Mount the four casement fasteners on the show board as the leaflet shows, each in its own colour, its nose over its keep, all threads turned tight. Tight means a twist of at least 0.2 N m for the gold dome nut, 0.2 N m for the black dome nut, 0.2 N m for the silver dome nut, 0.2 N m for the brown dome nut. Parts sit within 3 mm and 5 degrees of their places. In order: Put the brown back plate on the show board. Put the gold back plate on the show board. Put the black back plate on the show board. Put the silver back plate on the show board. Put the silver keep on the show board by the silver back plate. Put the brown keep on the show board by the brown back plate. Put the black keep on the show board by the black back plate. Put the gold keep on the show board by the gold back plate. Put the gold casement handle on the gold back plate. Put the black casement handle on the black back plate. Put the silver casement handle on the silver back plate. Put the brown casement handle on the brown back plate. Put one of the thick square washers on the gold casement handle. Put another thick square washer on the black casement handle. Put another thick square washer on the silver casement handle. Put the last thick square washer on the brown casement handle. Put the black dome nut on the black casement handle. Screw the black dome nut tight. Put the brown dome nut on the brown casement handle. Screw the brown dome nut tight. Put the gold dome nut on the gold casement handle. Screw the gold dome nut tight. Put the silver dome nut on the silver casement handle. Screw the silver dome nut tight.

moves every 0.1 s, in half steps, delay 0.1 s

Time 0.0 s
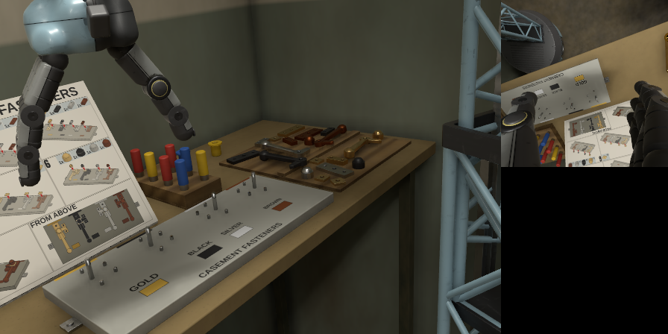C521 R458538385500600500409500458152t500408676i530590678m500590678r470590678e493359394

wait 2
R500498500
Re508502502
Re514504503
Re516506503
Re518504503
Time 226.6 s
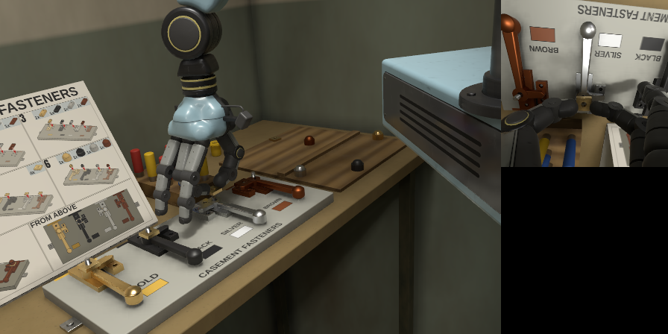C521 R478585450498600498434497425016t500478658i530594676m500518660r470595676e537417436

R500512500
R500512500
R500512500
hold
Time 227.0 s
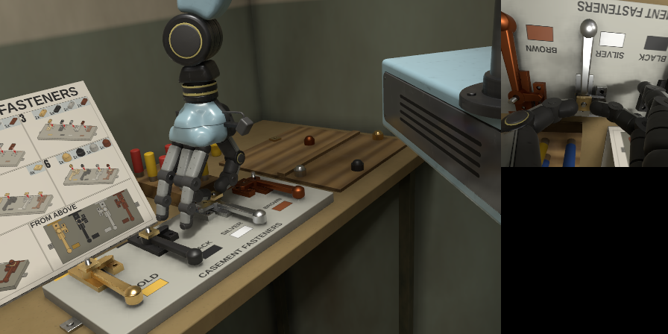C521 R479588450498600498434497425016t500478658i530594676m500518660r470595676e536419437

hold
hold
hold
Rt500504499m500494498
Rt500501500m500499500
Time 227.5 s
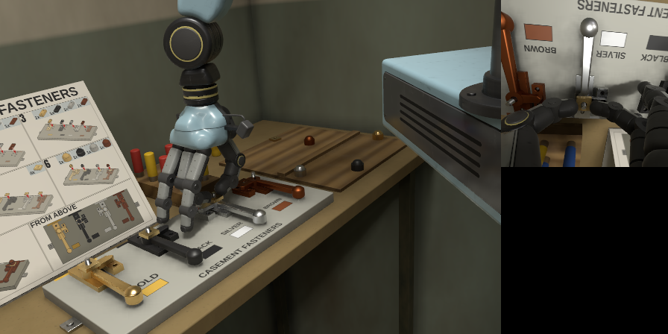C521 R479589450498600498434497425016t500478658i530594676m500518660r470595676e536419437

Rt500499500m500501500
hold
Rt500498500m500502500
Rt500498500i500513494m500503500r500512494
Ri500517491m500503500r500520489
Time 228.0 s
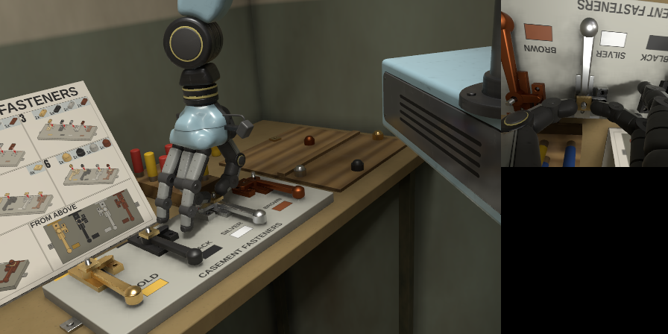C521 R479588450498600498434497425020t500477658i530597675m500520660r470598674e536419437

Ri500517490r500517490
R502490500t500498500i500516489m500502500r500514490
R502470504500496500500i500514490m500502500r500511492
R509460523500490500500i500510492r500508494e530478502
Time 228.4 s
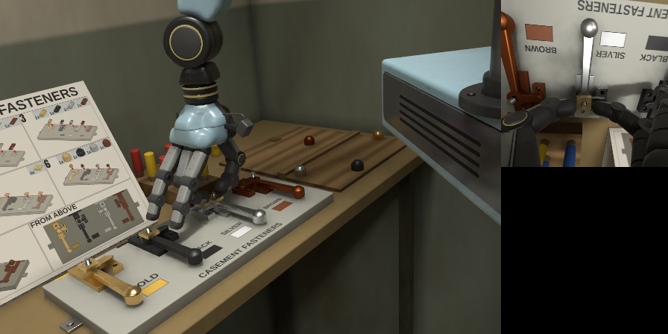C521 R478586450498600498435497424024t500475658i530619662m500522660r470619662e537417436

R522468559500478500500r500506496
R532484596500466500500
R541494623500456500500
R544500633500450500500
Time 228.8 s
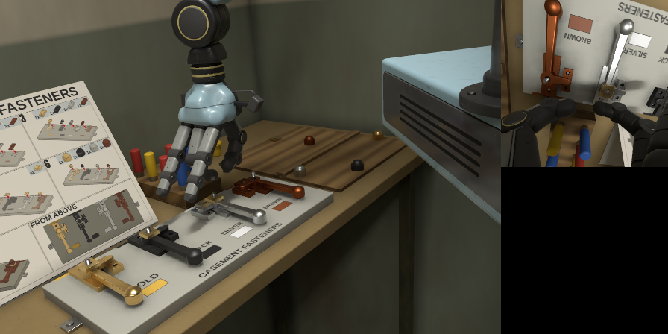C521 R484582467498600498453497412025t500475658i530624657m500523660r470624658e549419446

R546502637500450500500r500501499
R546504637500450500500
R546504637500450500500r500502498
R546504637500450500500
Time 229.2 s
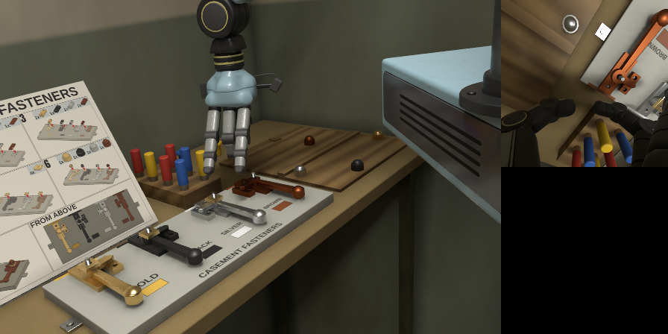C521 R493582495500600496488496401025t500475658i530624657m500523660r470623659e565429462

R544504637500450500500
R544504637502450500500
R544504637502450500500
R544504633502450500500
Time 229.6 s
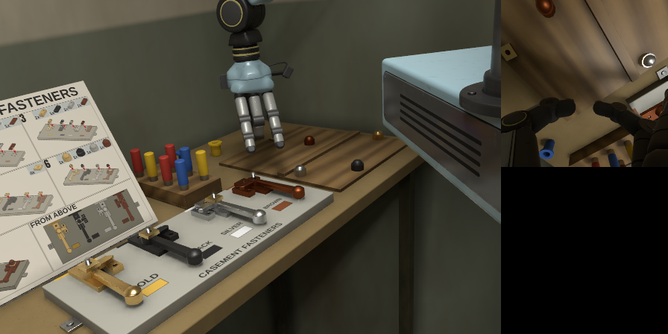C521 R502583523501600496524496403025t500474658i530624657m500523660r470623659e576444473

R542508627502452500500
R537510612502458500500
R528514594502464500500
R522520571502472500500
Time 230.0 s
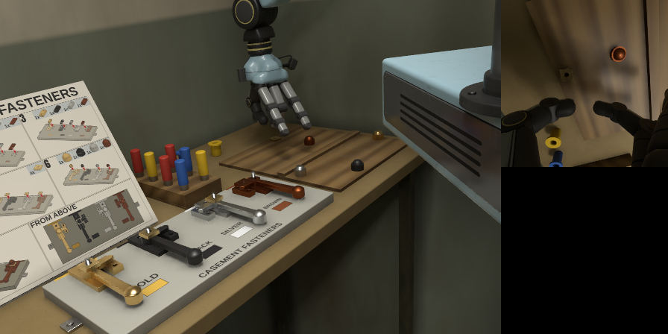C521 R510585546502600496552495415025t500474658i530624657m500523660r470623659e581459480

R513526547502480500500
R507522524502486500500
R501512510
R500504502
